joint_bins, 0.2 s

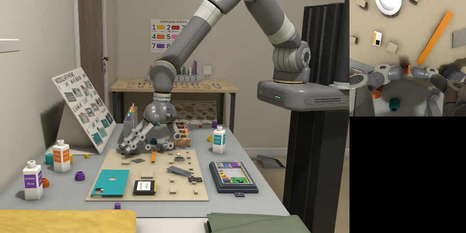R joints -26 46 -25 103 22 39 -37, 622 68 13, 7 1 -100, 99 15 8, 14, tips 0 -20 158, 30 124 157, 0 17 160, -30 122 159. Torso joints 728. Camera 913 1213 407, -29 -93 -23, -96 29 2

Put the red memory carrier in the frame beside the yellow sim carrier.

128 129 128 128 129 128 127 23 128 128 128 128 128 128 128 128 128 128 128 128 128
